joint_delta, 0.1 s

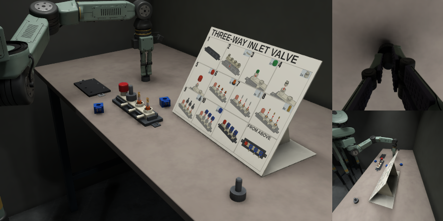R joints -61 109 99 75 70 87 -3, 783 241 894, 0 0 -100, -16 -99 0, 12. Torso joints 619. Base. Camera 84 -993 1391, 49 76 -44, 83 -55 -2

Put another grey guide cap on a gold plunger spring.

R500502498499498503501488 B500500500
